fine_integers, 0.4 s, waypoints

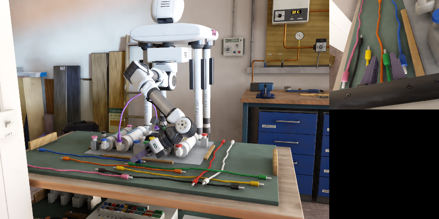R 810 72 45, 18 -82 -54, -98 -10 -17, 26. Base. Camera 1785 527 429, -93 -32 -18, -32 95 -2
81002,7242,4524,16835,-16752,10892,2605,0,0,0

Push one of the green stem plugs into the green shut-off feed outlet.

81146,6609,3486,16632,-16586,11105,2605,-9,-18,2
